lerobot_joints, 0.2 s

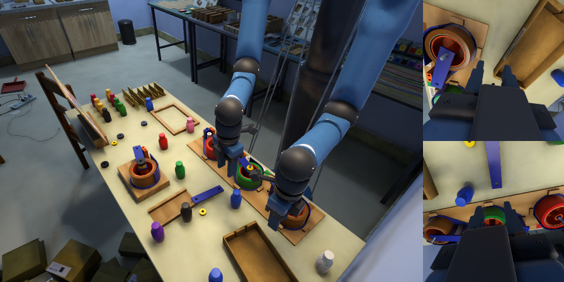R joints -37 19 83 0 -101 38, 457 66 107, 0 0 -100, -2 -100 0, 40. L joints 11 5 98 0 -103 86, 462 291 91, 0 0 -100, 99 12 0, 37. Torso joints 780. Base. Camera 828 456 694, -47 -59 -66, -78 62 0
{"right_j1.pos": -36.7, "right_j2.pos": 18.8, "right_j3.pos": 82.6, "right_j4.pos": 0.3, "right_j5.pos": -101.4, "right_j6.pos": 38.1, "right_grip.pos": 43, "left_j1.pos": 11.0, "left_j2.pos": 5.4, "left_j3.pos": 97.9, "left_j4.pos": -0.2, "left_j5.pos": -103.2, "left_j6.pos": 85.5, "left_grip.pos": 40, "t1.pos": 779.5, "forward.pos": 0.0, "left.pos": 0.0, "turn_left.pos": 0.0}

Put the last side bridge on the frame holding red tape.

{"right_j1.pos": -32.9, "right_j2.pos": 23.4, "right_j3.pos": 72.5, "right_j4.pos": 0.1, "right_j5.pos": -95.8, "right_j6.pos": 34.3, "right_grip.pos": 43, "left_j1.pos": 11.1, "left_j2.pos": 5.4, "left_j3.pos": 97.9, "left_j4.pos": -0.2, "left_j5.pos": -103.2, "left_j6.pos": 85.5, "left_grip.pos": 40, "t1.pos": 779.4, "forward.pos": 0.0, "left.pos": -0.1, "turn_left.pos": 0.0}
